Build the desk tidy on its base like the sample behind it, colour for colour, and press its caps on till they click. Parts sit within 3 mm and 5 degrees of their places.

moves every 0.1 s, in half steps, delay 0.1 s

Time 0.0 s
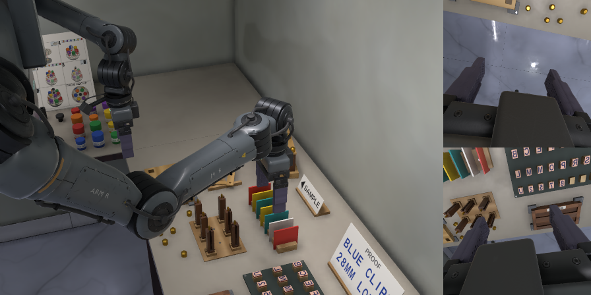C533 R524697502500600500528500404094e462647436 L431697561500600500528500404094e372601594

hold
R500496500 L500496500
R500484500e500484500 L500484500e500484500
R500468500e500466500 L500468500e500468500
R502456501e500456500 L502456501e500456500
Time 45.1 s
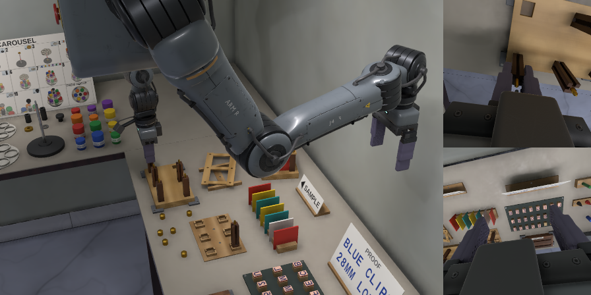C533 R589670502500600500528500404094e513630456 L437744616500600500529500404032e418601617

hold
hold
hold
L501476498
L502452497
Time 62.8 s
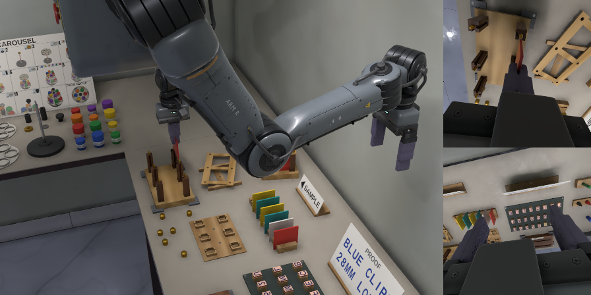C533 R589670502500600500528500404094e513630456 L459725612500600500596500527003e402604606

L498510499
L498508499
L500508500
L502508501
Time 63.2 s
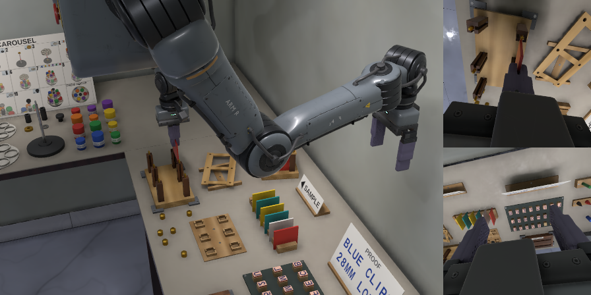C533 R589670502500600500528500404094e513630456 L459727612500600500596500527003e403606606

L500508500
L500506500
hold
hold
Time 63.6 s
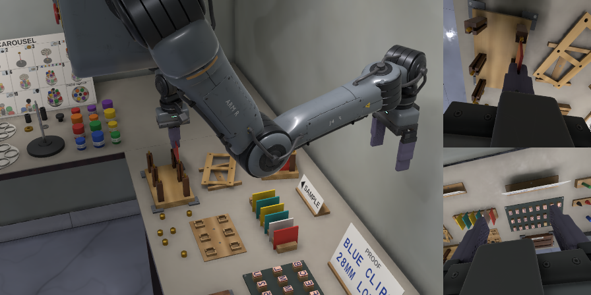C533 R589670502500600500528500404094e513630456 L459729612500600500596500527003e403607605

hold
L500522500
L500546500
L501562498500498500500
L500562500
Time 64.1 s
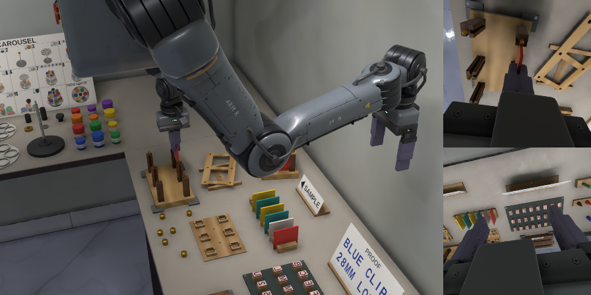C533 R589670502500600500528500404094e513630456 L459734612500600500596500527003e405611603

L500542500
L500520500500500500515
hold
L500502503
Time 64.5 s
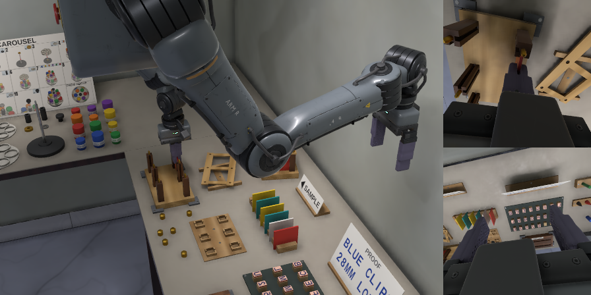C533 R589670502500600500528500404094e513630456 L459743611500600500596500528003e410617599

hold
L500500500
hold
hold
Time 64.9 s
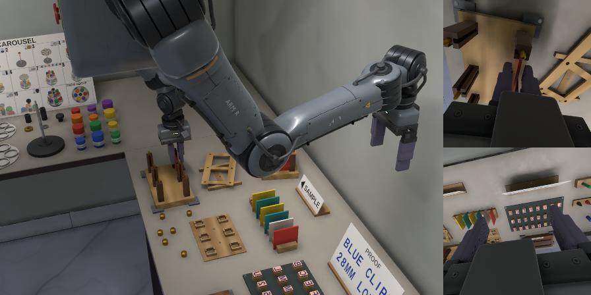C533 R589670502500600500528500404094e513630456 L459744612500600500596500528018e410617599

hold
hold
L502478497500502500500
L509454494500506500500e484470523
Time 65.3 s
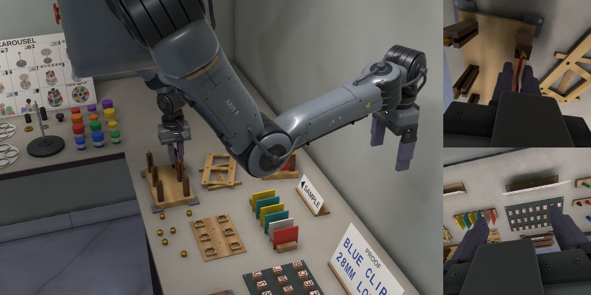C533 R589670502500600500528500404094e513630456 L459743611500600500596500528018e409616600

L521444488500516500500
L535446476500524500500
L547468465500532500500
L553490464500536500500
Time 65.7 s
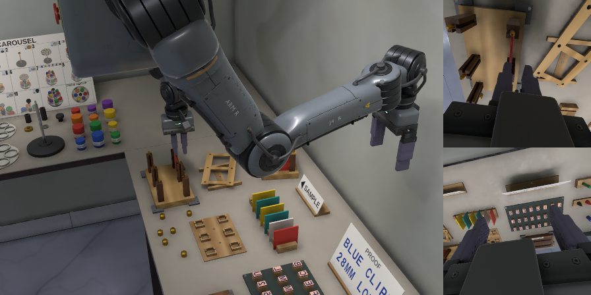C533 R589670502500600500528500404094e513630456 L464732609500600500598499517018e407611604

L557502462500538500500
L554506463500538500500
L554506463499536502500
L554506463499536502500
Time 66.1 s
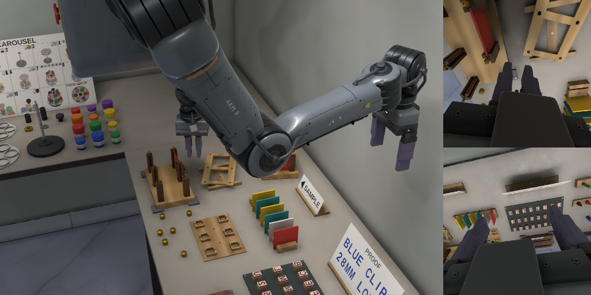C533 R589670502500600500528500404094e513630456 L476732601501600500599499489018e414615604

L557504462500538500500
L554506463500538500500
L553506464500538500500
L556504464500536500500
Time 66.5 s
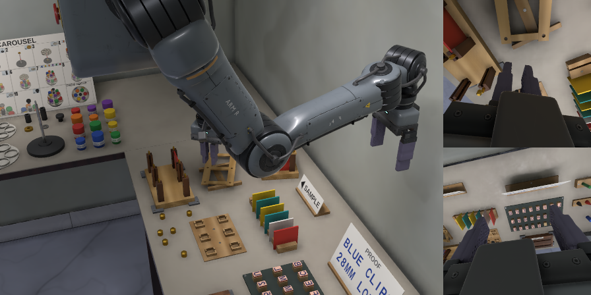C533 R589670502500600500528500404094e513630456 L488733593500600500592500461018e424621602

L556504464500536500500
L554506463500538500500
L554506463500538500500
L554504463500536500500e557512490
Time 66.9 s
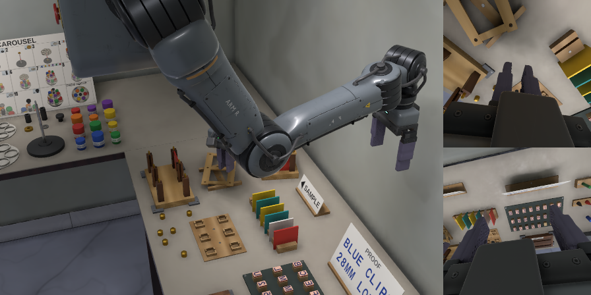C533 R589670502500600500528500404094e513630456 L501734584500600500575500434018e438626598

L554504463500536500500
L554506463500538500500
L554506463500538500500
L554506463500536500500
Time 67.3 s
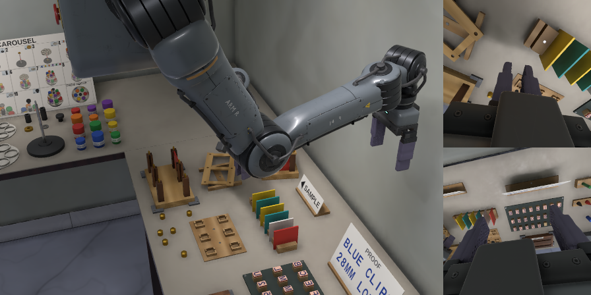C533 R589670502500600500528500404094e513630456 L512735577500600500556500417018e448628596

L552510466500536500500
L545514468500532500500
L531520478500520500500
L515524489500510500500
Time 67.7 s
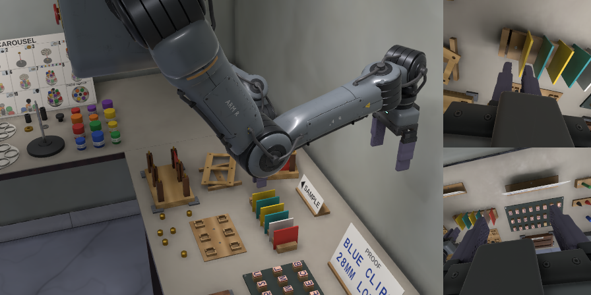C533 R589670502500600500528500404094e513630456 L523738569500600500533500405018e460629591

L504516498
hold
hold
L500510500498502499500
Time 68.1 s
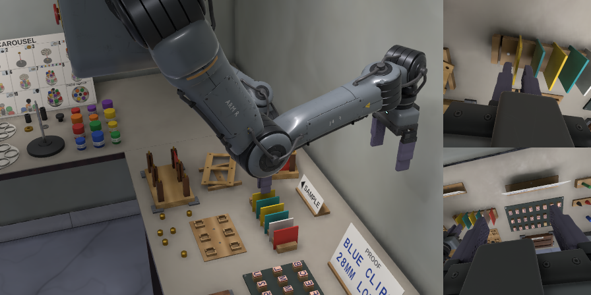C533 R589670502500600500528500404094e513630456 L525741568500600500528500404018e464630588

L500520500
L500526500
L500526500
L500520500
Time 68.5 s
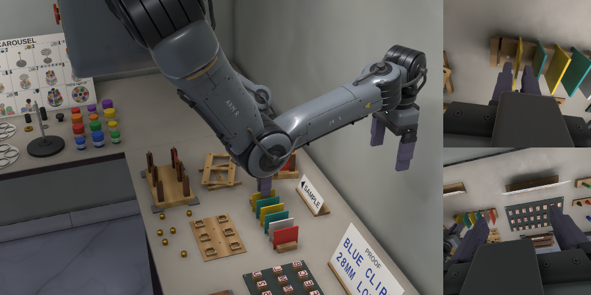C533 R589670502500600500528500404094e513630456 L526745568500600499527499404018e466630586

L500512500
hold
hold
L499500502500500500482
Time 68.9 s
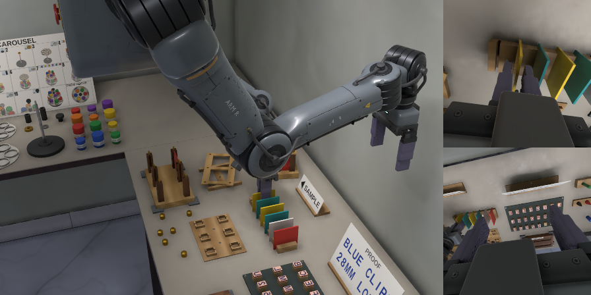C533 R589670502500600500528500404094e513630456 L526748568500600500527499404018e466631584

L499502502
hold
hold
hold
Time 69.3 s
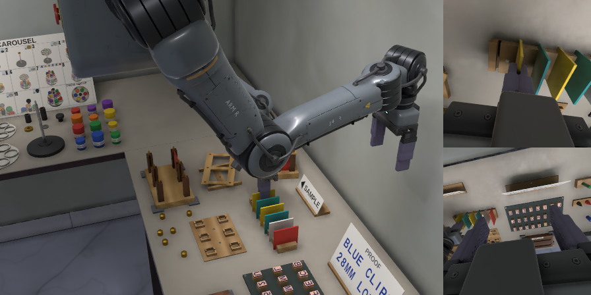C533 R589670502500600500528500404094e513630456 L525748568500600499527499404003e466631584

hold
L500480500
L497458500
L489442505500496500500
L480436510500488500500e459486542
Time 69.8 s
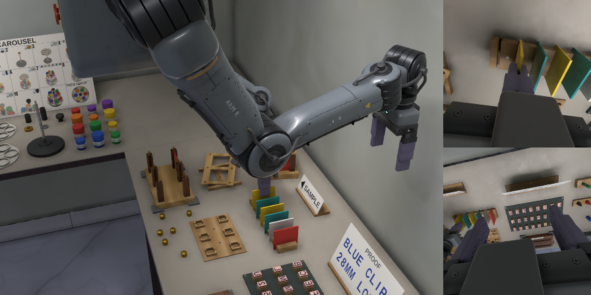C533 R589670502500600500528500404094e513630456 L525743568501600500527500404003e464630587

L459448519500478500500
L440468528499468502500
L428480532499464502500
L429480533500462500500
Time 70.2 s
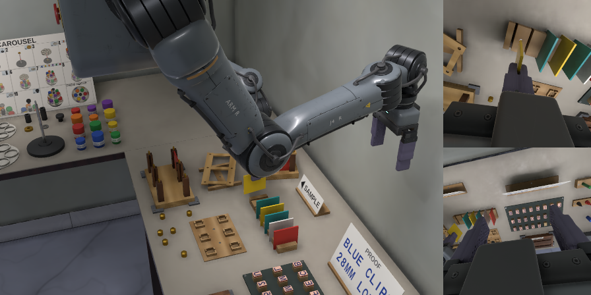C533 R589670502500600500528500404094e513630456 L515732573500600500545500411003e448627597

L431480534500462500500
L429482533500462500500
L430482531500462500500
L430482531500464500500
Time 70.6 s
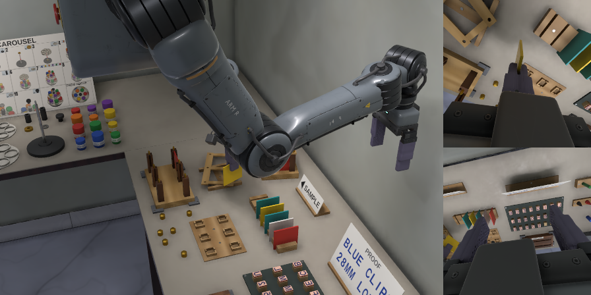C533 R589670502500600500528500404094e513630456 L501728579501600500566500425003e435624601

L432480532500464500500
L432480532500462500500e444458526
L432482532500462500500
L432482532500464500500
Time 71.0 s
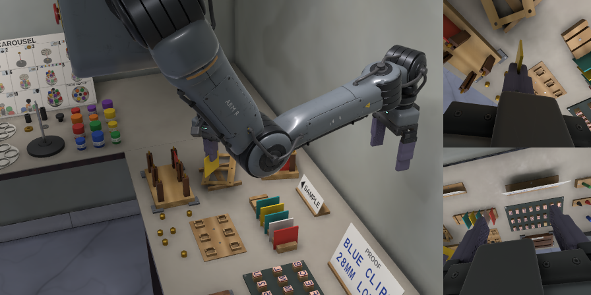C533 R589670502500600500528500404094e513630456 L484723586501600500587499450003e419613608

L430486531500464500500
L430490531500464500500
L430492531500462500500
L429494533500462500500
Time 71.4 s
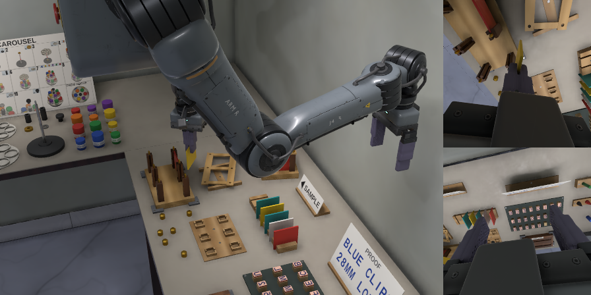C533 R589670502500600500528500404094e513630456 L471720592501600500596500472003e411605611

L431496534500464500500
L432496532500464500500
L430494531500462500500e475450514
L430496531501464498500e478450514
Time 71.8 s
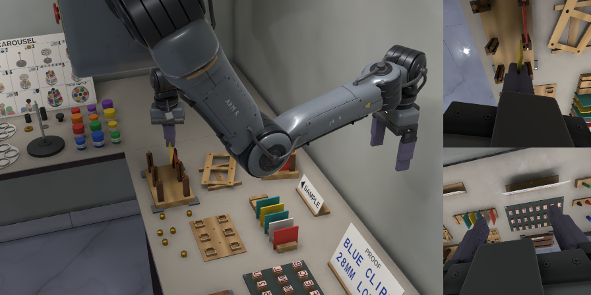C533 R589670502500600500528500404094e513630456 L455719599500600500600500501003e403595613

L439504530501468498500
L448514524500472500500
L468520514500482500500
L486520505
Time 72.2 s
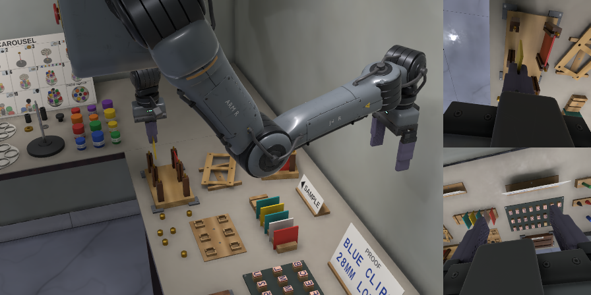C533 R589670502500600500528500404094e513630456 L442720605501600501597499526003e398588614

L500514500
hold
L500500500
hold
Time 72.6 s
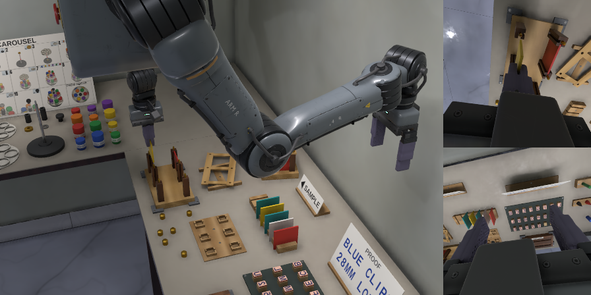C533 R589670502500600500528500404094e513630456 L440723606501600501596499528003e397590612

hold
L498504499
L497506500
L497508500
L499508502
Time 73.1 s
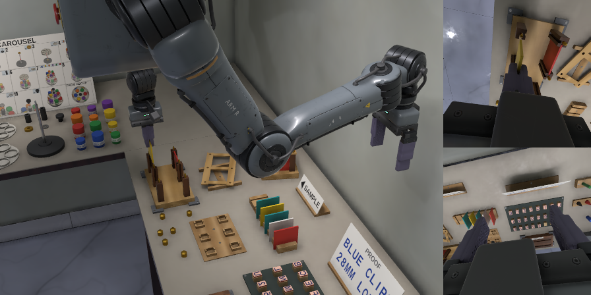C533 R589670502500600500528500404094e513630456 L440724606501600501596499528003e397590612

L500508500
L501508498
L500510500
L500510500
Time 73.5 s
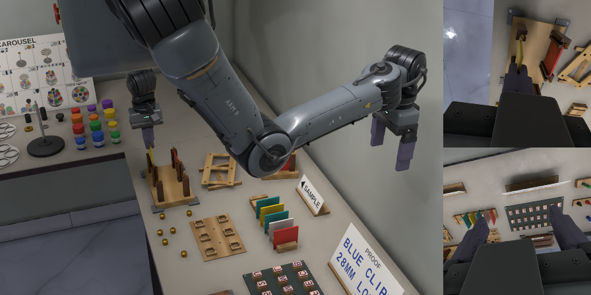C533 R589670502500600500528500404094e513630456 L440726606501600501596499528003e397592611

L500508500
L500508500
L500508500
L500508500
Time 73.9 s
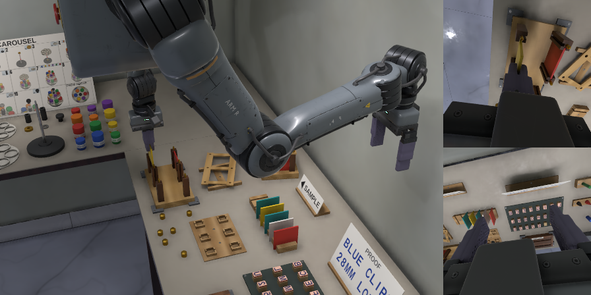C533 R589670502500600500528500404094e513630456 L440728606501600501596499528003e397594610

hold
L500502500
hold
hold
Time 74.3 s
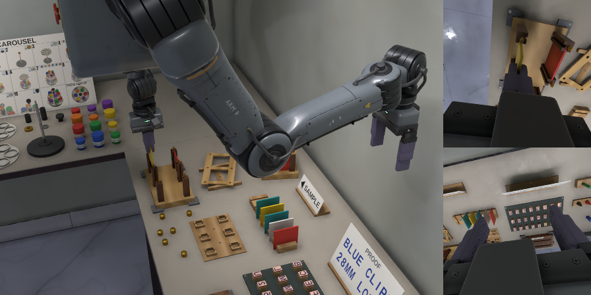C533 R589670502500600500528500404094e513630456 L440729606501600501596499528003e397595609

L500522500
L502546501
L501562498499500502500
L502562501
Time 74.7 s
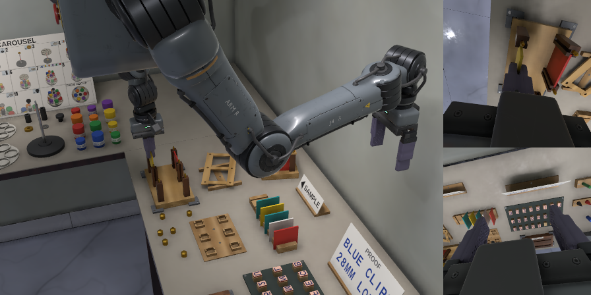C533 R589670502500600500528500404094e513630456 L440736606501600501596499528003e398600606

L500542500
L500520500500500500515
L499508502
hold
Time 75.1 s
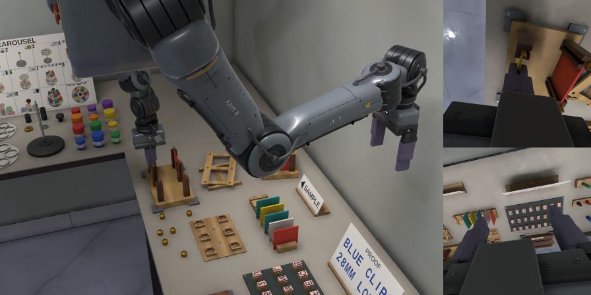C533 R589670502500600500528500404094e513630456 L440744606500600500596500528003e401608602

hold
hold
hold
hold
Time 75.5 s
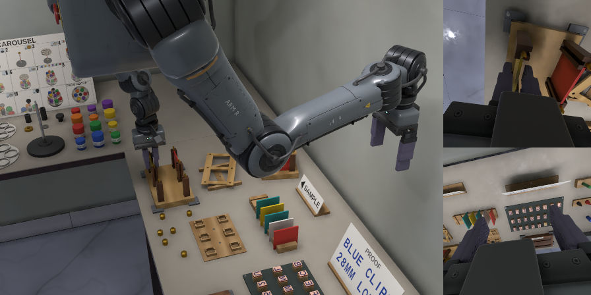C533 R589670502500600500528500404094e513630456 L440744606500600500596500528018e401609601

hold
L503476500e495480516
L511452495500504500500e492462529
L529442487500514500500e498460530
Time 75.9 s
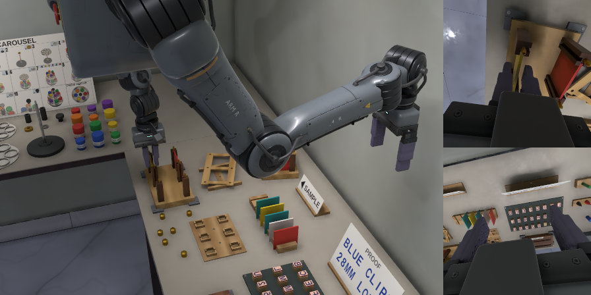C533 R589670502500600500528500404094e513630456 L441738606500600500596500527018e400604605

L547444472500526500500
L563466464500532500500
L570490462500536500500
L574504460500538500500
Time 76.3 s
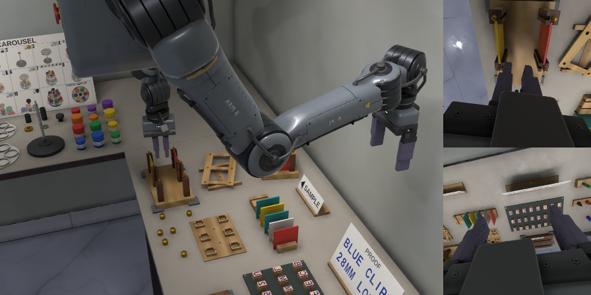C533 R589670502500600500528500404094e513630456 L451731600500600501600500508018e402601608

L574506460500538500500
L573506461500538500500
L573504461500538500500
L573504461499538502500
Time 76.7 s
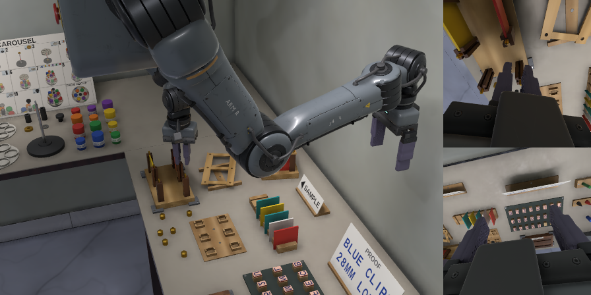C533 R589670502500600500528500404094e513630456 L468732592501600501598500479018e410610606

L573506461499538502500
L574506460500538500500
L571506460500536500500
L573504461500536500500e562530486
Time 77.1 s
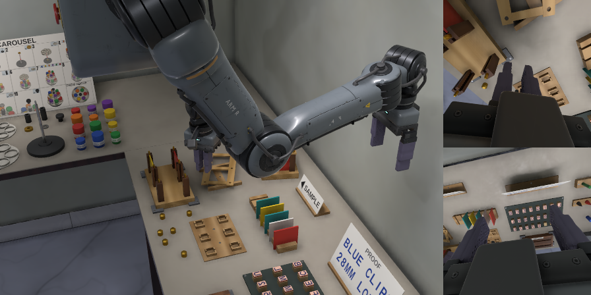C533 R589670502500600500528500404094e513630456 L484733583500600500588500452018e421619603

L573504461500538500500
L574506460500538500500
L572506458500536500500
L571506460500538500500
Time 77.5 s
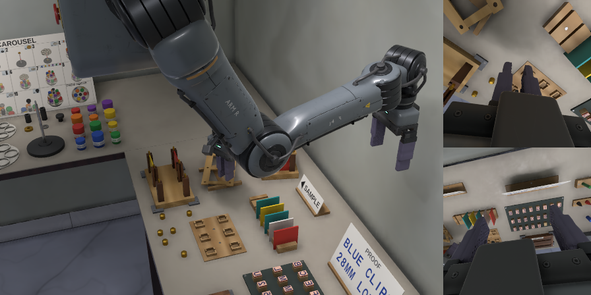C533 R589670502500600500528500404094e513630456 L500734574500600500570500429018e435625599

L573504461500538500500
L573504461500538500500
L573506461500536500500
L569510463500534500500
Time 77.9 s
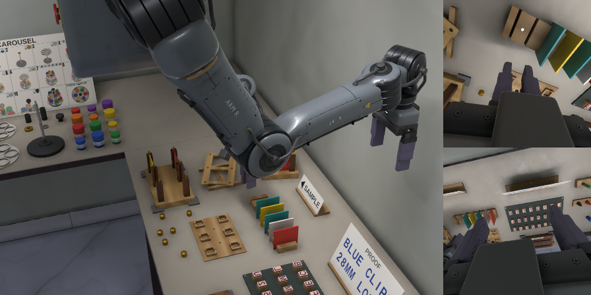C533 R589670502500600500528500404094e513630456 L516736566500600500547500412018e450629593

L562514466500532500500
L541522478500522500500
L520526490500510500500
L504518498
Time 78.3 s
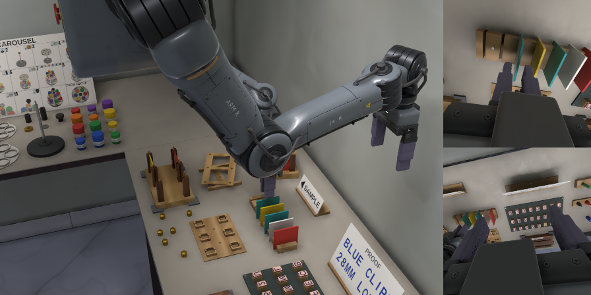C533 R589670502500600500528500404094e513630456 L528740560500600500528500404018e465631586

hold
hold
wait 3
L498502499
hold
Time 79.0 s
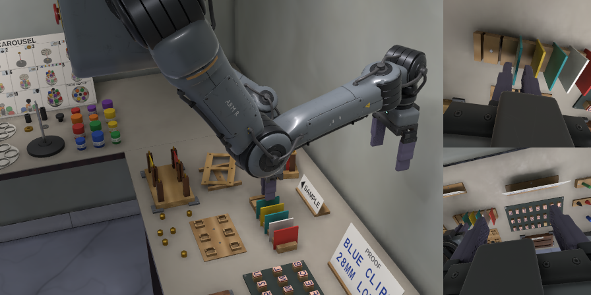C533 R589670502500600500528500404094e513630456 L528741560500600500528500404018e466631584

L498500499
hold
hold
L500510500500502500500
L500520500
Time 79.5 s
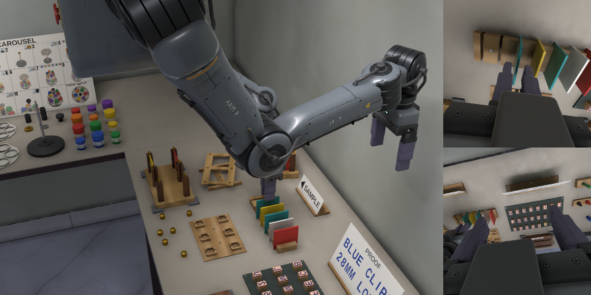C533 R589670502500600500528500404094e513630456 L528741560500600500528500404018e466631584

L500524500500502500500
L502524501
L501520498
L501512498
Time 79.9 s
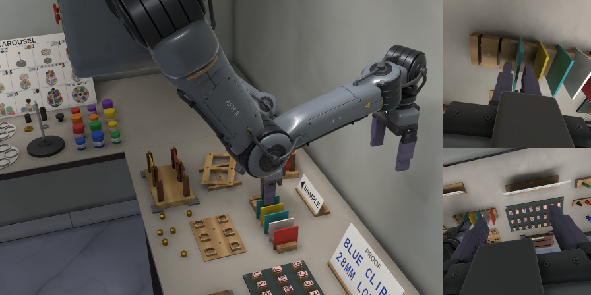C533 R589670502500600500528500404094e513630456 L527746560500600500527500404018e468631582

hold
hold
L500500500500500500482
hold
L500502500
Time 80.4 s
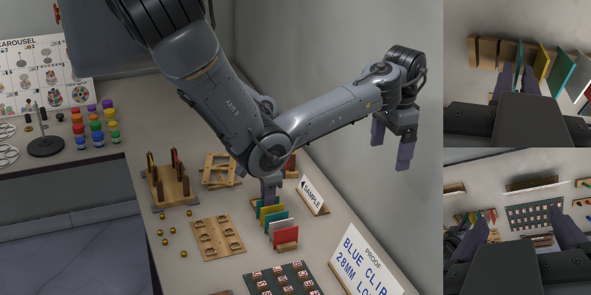C533 R589670502500600500528500404094e513630456 L528748560500600500527500404018e469632580

hold
hold
hold
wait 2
L500482500
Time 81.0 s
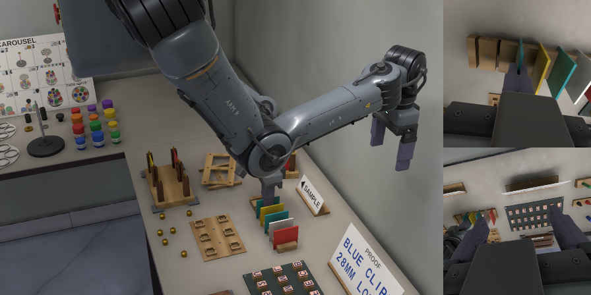C533 R589670502500600500528500404094e513630456 L528748560500600500527500404003e469632580

L499460502e486492529
L494438505
L483428513
L457444533
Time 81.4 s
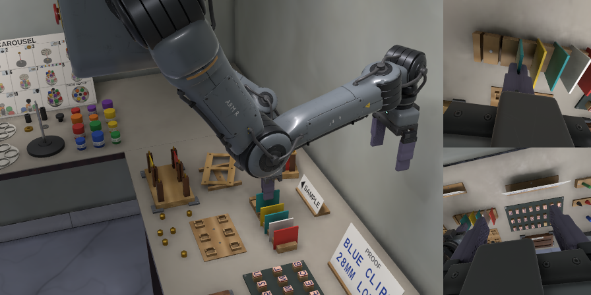C533 R589670502500600500528500404094e513630456 L527740560500600500527500404003e466630586

L432466549
L419478560
L418480562
L418482562
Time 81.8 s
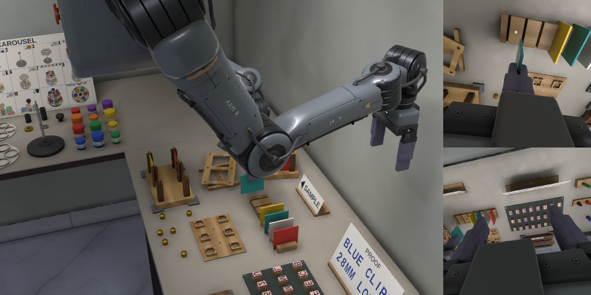C533 R589670502500600500528500404094e513630456 L514730569500600500527500404003e452626598

L417482561e436452557
L417482561
L418482562500498500500
L419482560
